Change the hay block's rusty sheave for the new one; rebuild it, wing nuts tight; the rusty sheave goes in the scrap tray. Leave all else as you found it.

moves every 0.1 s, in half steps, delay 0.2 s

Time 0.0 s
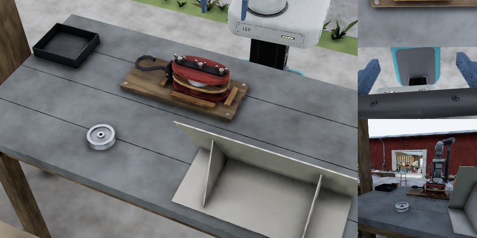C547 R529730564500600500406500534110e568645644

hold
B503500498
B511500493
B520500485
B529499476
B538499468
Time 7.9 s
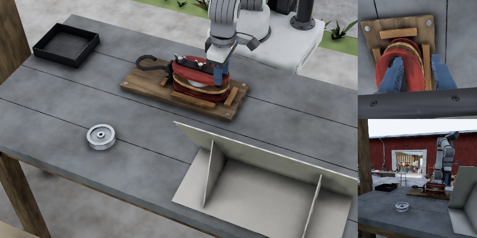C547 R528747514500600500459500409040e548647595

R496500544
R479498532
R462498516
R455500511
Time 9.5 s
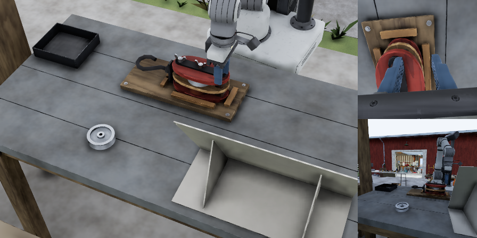C547 R528747514500600500459500409040e548647595

R496500544
R479500532
R461498518
R455500511
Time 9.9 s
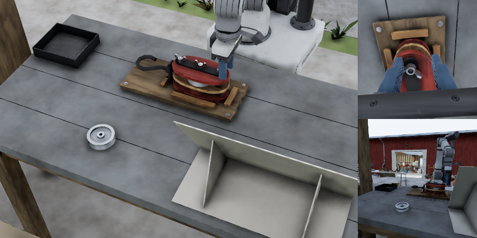C547 R528747522500600500458500409040e550646602

R457500511
R468500495
R481498475
R493500459
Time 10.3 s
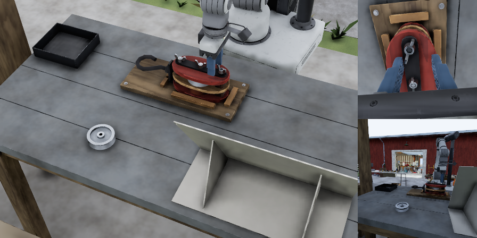C547 R520747524501600500458500409040e548646601

R506500456
R523500468
R538498484
R545498489
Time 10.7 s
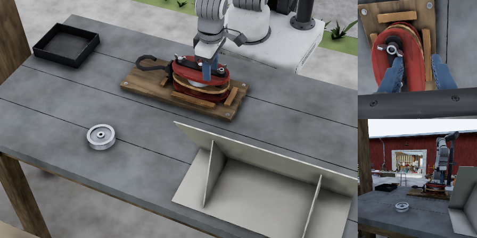C547 R519747516500600501458501409040e546647595

R543498489
R532500505
R522500523
R511500523
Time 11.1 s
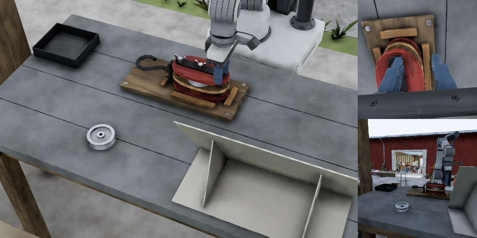C547 R528747514500600500459500409040e548647596

hold
hold
hold
R496500518
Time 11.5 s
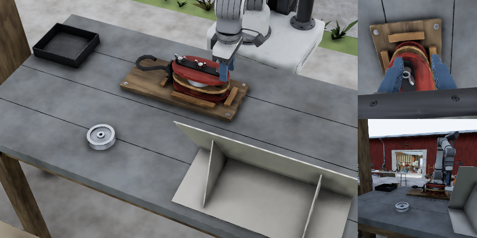C547 R530747517500600500458500409040e549646598

R491498531
R475498529
R466500515
R479506510
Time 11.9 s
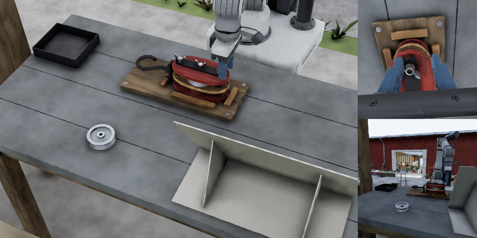C547 R528747521500600500458500409040e549646601

R502510511
R512512509
R507512506
R502508502
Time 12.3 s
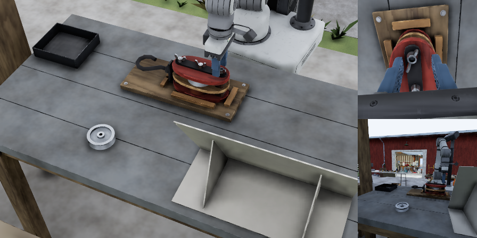C547 R526748524500600500458500409040e549646602

hold
hold
R500500500500500500467
hold
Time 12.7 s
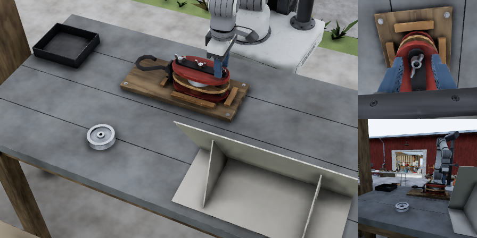C547 R526750524500600500458500409040e549646602

hold
hold
hold
hold
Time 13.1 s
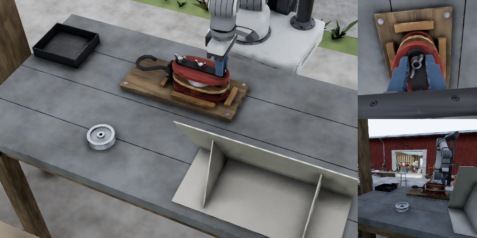C547 R526750524500600500458501409015e549646602

R498500498500494500500
R498500498498466500500
R498498498498434500500
R498498498500418500500
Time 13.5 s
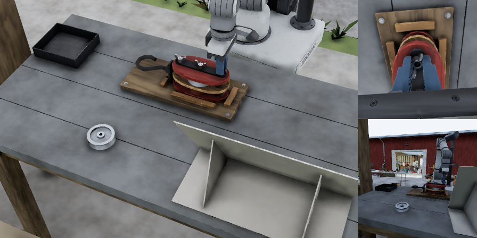C547 R526750524500600500468500405014e549646602

R498496498500414500500
R498494498500414500500
R500494500498420500500
R500496500498450502500
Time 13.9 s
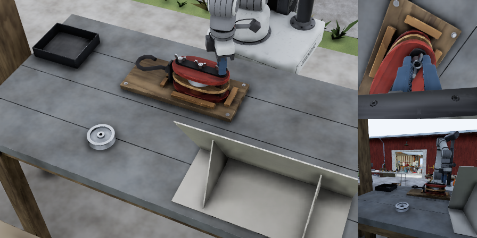C547 R526749524501600501529500404014e549646602

R500498500500482502500
hold
hold
R500486500
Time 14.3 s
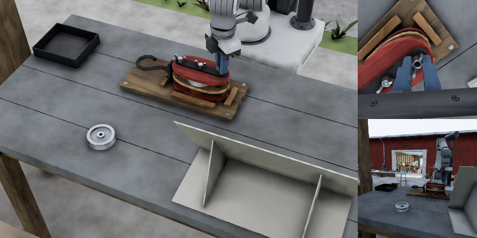C547 R526749524500600500550500413014e549645602

R501472494500504500500
R513468480500510500500
R523472462500516500500
R532482448500524500500
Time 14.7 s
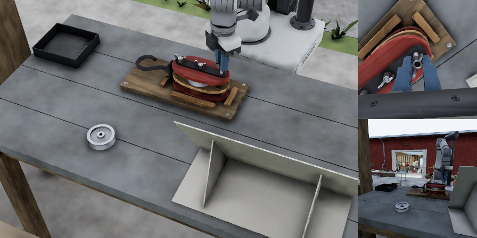C547 R527744522500600500547500411014e550645603

R536492440500532498500
R545500428500536498500
R551504417498536500500
R551514419498536500500
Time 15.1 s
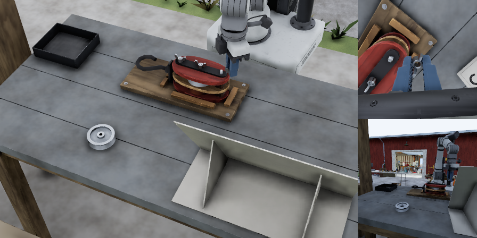C547 R535742509500600501526501403014e550647593

R544524430498538500500
R535538442498538500500
R529550451498536500500
R523568460500536500500
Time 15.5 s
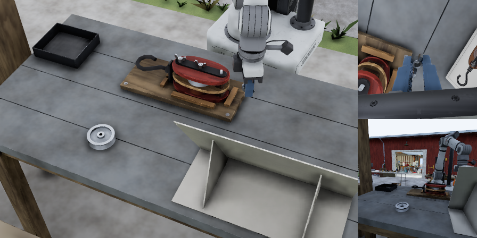C547 R545747494500600500498500400014e551652579

R519582471500536500500
R512590484498536500500
R505590495498534500500
R500576498498526500500
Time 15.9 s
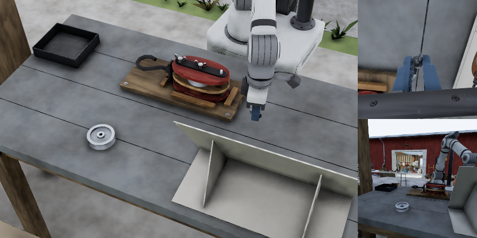C547 R549764487500600500471500404014e551658567

R500558500500518500500
R500536500
R500522500
R500510500
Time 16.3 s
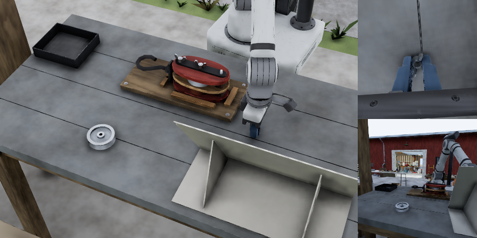C547 R549777487500600500458500409014e551662561

hold
hold
R500500502500500500516
R500498502
hold
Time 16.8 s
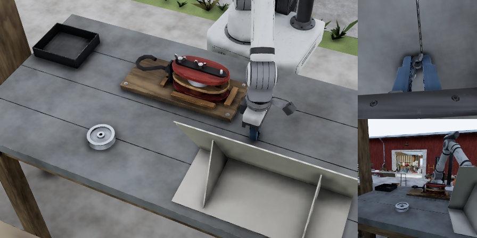C547 R549778487500600500458500409014e551662560

hold
hold
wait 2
R500486500
R500468500500500500510
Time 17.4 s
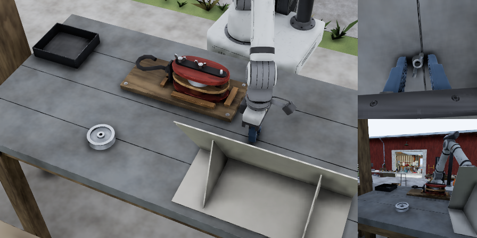C547 R549778487500600500458500409030e551662560

R500442500
R500426500
R497416503
R492414508
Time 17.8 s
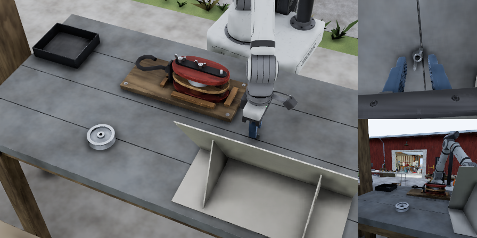C547 R549769487500600500458500409039e551658566

R484416517
R475424529
R462434543
R449446554
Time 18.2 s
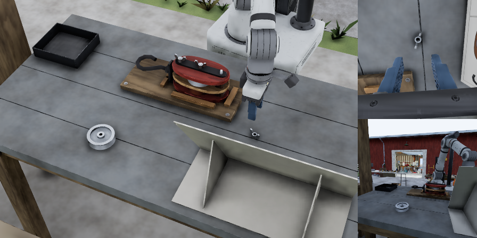C547 R546751490500600500458500409040e551653576

R440466569
R432482575
R429492579
R429498581
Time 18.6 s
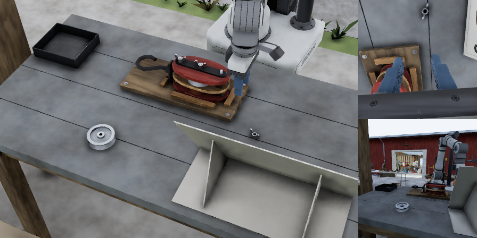C547 R535741502500600500458500409040e549648590

R429500581
R429504579
R437516570
R449528556
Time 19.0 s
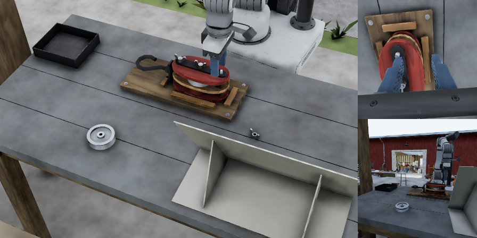C547 R520741520501600499458500409040e548646602

R468534532
R487530512
R500518502
hold
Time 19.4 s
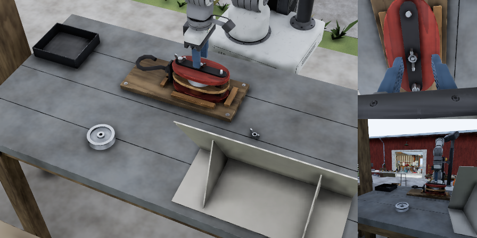C547 R511747530501600500458500409040e547645604

hold
hold
R476500505
R454500506
